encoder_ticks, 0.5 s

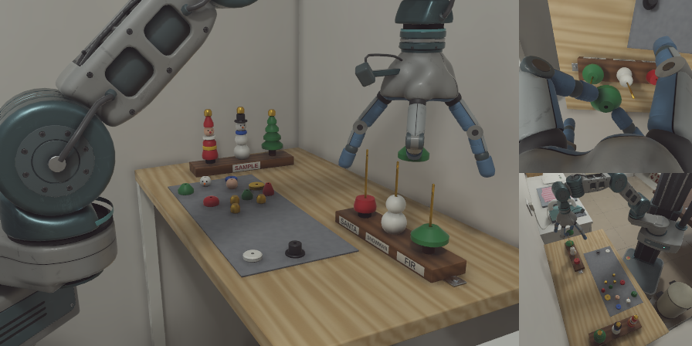R joints 82 -44 39 59 -1 82 -46, 463 -461 153, 0 0 -100, 99 16 0, 32, tips 0 -26 127, 97 0 156, 0 26 128, -98 0 156. Torso joints 508. Camera -289 -586 370, 85 43 -30, 44 -90 -2
2984,1547,2495,2719,2033,2978,1524,32,0,-26,127,97,0,156,0,26,128,-98,0,156,508

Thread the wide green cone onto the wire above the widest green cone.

2993,1574,2550,2683,2035,2960,1523,18,0,-19,122,97,0,156,0,14,118,-98,0,155,508
